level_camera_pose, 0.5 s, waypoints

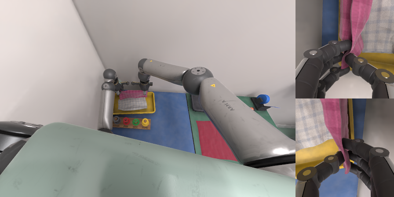R -23 663 480, -1 98 21, -1 -21 98, 0, tips 0 -7 143, 23 2 145, 0 10 148, -23 8 145. L -228 662 479, -1 98 22, 1 22 -98, 0, tips 0 9 142, 23 2 145, 0 -9 147, -23 3 144. Base. Camera 776, 0 85 52, 100 0 0
R494666370499598521499479598000t500500500i500500500m500500500r500500500 L443666370499598522501522402000t500500500i500500500m500500500r500500500 B500500500

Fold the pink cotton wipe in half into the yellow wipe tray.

R494676355499599515496485599000t500506497i500498499m500489496 L443676352499599516504516401000t500496498i500501500m500507498
